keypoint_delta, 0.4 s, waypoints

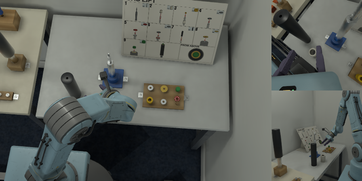R -140 1244 438, -49 62 61, 78 0 62, 61. Camera 1415, 0 95 33, 100 0 0

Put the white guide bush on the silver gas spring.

R477629502501501503503500501
